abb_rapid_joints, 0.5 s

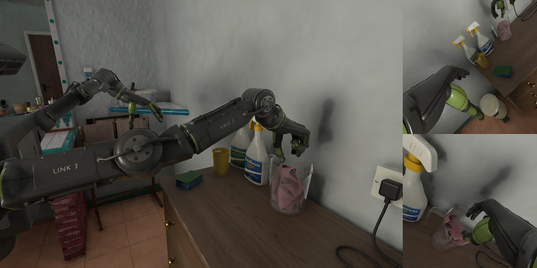R joints 94 14 -37 20 38 -61 1, 774 -296 181, 20 -1 -98, 98 -4 20, 37, tips 15 21 124, 24 73 125, 6 73 125, -10 40 65, -21 39 59. L joints 119 52 -87 122 80 -76 59, 452 135 229, 18 -5 -98, -94 27 -18, 96, tips 15 12 123, 21 -106 124, 4 -106 125, -13 -107 122, -28 -104 102. Torso joints 329. Camera 282 -696 427, 43 86 -29, 89 -45 -2
T_ROB_R: MoveAbsJ [94.2,14.1,-37.1,20.3,38.1,-61.3,1.1], vmax, fine, tool0;
T_ROB_R: g_MoveTo 36.8;
T_ROB_R: Set_thumb [15.2,21.3,124.1];
T_ROB_R: Set_index [23.9,73.3,124.9];
T_ROB_R: Set_middle [6.2,72.8,124.8];
T_ROB_R: Set_ring [-9.9,40.3,65.4];
T_ROB_R: Set_little [-21.2,38.7,59.3];
T_ROB_L: MoveAbsJ [119.3,51.7,-86.8,121.9,79.5,-75.9,58.5], vmax, fine, tool0;
T_ROB_L: g_MoveTo 96.0;
T_ROB_L: Set_thumb [15.1,12.0,123.1];
T_ROB_L: Set_index [21.1,-105.7,124.2];
T_ROB_L: Set_middle [4.0,-106.2,125.3];
T_ROB_L: Set_ring [-12.5,-106.9,121.5];
T_ROB_L: Set_little [-28.1,-104.4,102.2];
Set_torso [329.5];

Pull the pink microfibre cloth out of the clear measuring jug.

T_ROB_R: MoveAbsJ [95.5,10.8,-32.1,7.6,40.5,-53.1,-11.2], vmax, fine, tool0;
T_ROB_R: g_MoveTo 35.4;
T_ROB_R: Set_thumb [15.0,21.1,124.3];
T_ROB_R: Set_index [23.9,72.3,125.1];
T_ROB_R: Set_middle [6.2,70.9,125.1];
T_ROB_R: Set_ring [-9.9,40.3,66.4];
T_ROB_R: Set_little [-20.4,38.8,58.5];
T_ROB_L: MoveAbsJ [119.2,51.8,-86.9,122.1,79.3,-75.8,58.6], vmax, fine, tool0;
Set_torso [330.9];
